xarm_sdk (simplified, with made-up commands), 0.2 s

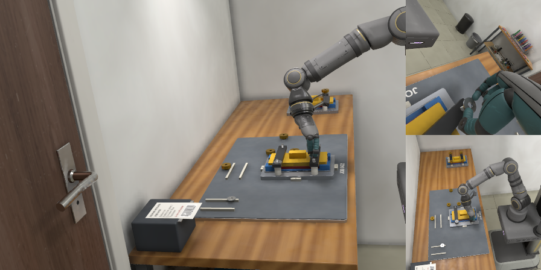R 398 47 833, 0 0 -100, -24 97 0, 9, tips 15 24 91, 15 54 92, 5 38 53. Base. Camera 285 1287 1338, 30 -90 -31, -95 -27 -14
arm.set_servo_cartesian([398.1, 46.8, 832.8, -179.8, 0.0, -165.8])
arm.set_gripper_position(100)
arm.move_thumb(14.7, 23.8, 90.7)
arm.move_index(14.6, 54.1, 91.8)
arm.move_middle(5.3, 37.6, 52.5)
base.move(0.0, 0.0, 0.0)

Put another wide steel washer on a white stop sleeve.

arm.set_servo_cartesian([397.9, 47.1, 825.5, -179.8, 0.0, -165.8])
arm.set_gripper_position(0)
arm.move_thumb(15.2, 29.9, 88.5)
arm.move_index(15.4, 49.2, 89.8)
arm.move_middle(5.3, 37.6, 52.4)
base.move(-0.1, -0.1, 0.0)
